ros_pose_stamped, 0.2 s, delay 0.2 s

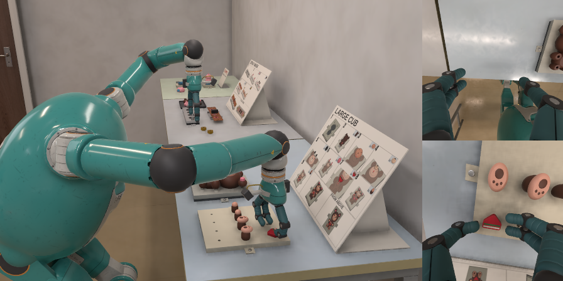R 567 -263 27, 0 1 -100, -33 94 1, 40, tips 0 -29 130, 12 28 131, -12 28 131. L 386 293 194, 0 0 -100, 9 -100 0, 94, tips 0 56 146, 12 -55 147, -12 -55 147. Base. Camera 371 -1196 596, 4 95 -32, 100 -5 -2
right_pose: {position: {x: 0.5674, y: -0.2631, z: 0.0270}, orientation: {x: -0.168, y: 0.986, z: 0.003, w: 0.002}}
right_gripper: {position: 0.0400}
right_thumb: {thumb_x: 0.0000, thumb_y: -0.0294, thumb_z: 0.1300}
right_index: {index_x: 0.0115, index_y: 0.0277, index_z: 0.1305}
right_middle: {middle_x: -0.0115, middle_y: 0.0278, middle_z: 0.1307}
left_pose: {position: {x: 0.3856, y: 0.2927, z: 0.1942}, orientation: {x: 0.999, y: 0.046, z: 0.002, w: 0.000}}
left_gripper: {position: 0.0940}
left_thumb: {thumb_x: 0.0000, thumb_y: 0.0560, thumb_z: 0.1455}
left_index: {index_x: 0.0115, index_y: -0.0551, index_z: 0.1470}
left_middle: {middle_x: -0.0115, middle_y: -0.0551, middle_z: 0.1471}
base: {forward: 0.0000, left: 0.0000, turn_left: 0.000}

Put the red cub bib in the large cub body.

right_pose: {position: {x: 0.5696, y: -0.2637, z: 0.0162}, orientation: {x: -0.161, y: 0.987, z: 0.001, w: 0.005}}
right_gripper: {position: 0.0384}
right_thumb: {thumb_x: 0.0000, thumb_y: -0.0273, thumb_z: 0.1294}
right_index: {index_x: 0.0115, index_y: 0.0257, index_z: 0.1305}
right_middle: {middle_x: -0.0115, middle_y: 0.0258, middle_z: 0.1306}
left_pose: {position: {x: 0.3855, y: 0.2926, z: 0.1942}, orientation: {x: 0.999, y: 0.046, z: 0.002, w: 0.000}}
left_gripper: {position: 0.0945}
left_thumb: {thumb_x: 0.0000, thumb_y: 0.0568, thumb_z: 0.1455}
left_index: {index_x: 0.0115, index_y: -0.0555, index_z: 0.1469}
left_middle: {middle_x: -0.0115, middle_y: -0.0550, middle_z: 0.1468}
base: {forward: 0.0002, left: 0.0002, turn_left: 0.000}
